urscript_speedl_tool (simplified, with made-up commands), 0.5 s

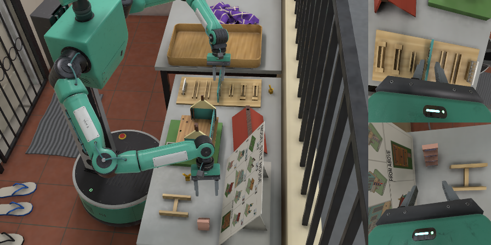R -36 1503 996, -1 93 -36, -100 0 2, 66. L 45 1485 1647, -5 93 -36, -99 0 14, 28. Base. Camera 1595, -6 74 67, 100 8 0

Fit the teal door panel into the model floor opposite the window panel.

right: speedl(in_tool([0.000, 0.000, 0.000, 0.00, 0.00, 0.00]), a=5)
right: rq_move(102)
left: speedl(in_tool([0.000, -0.001, 0.036, -0.02, 0.00, 0.01]), a=5)
left: rq_move(190)
set_base([0.000, 0.000, 0.000])
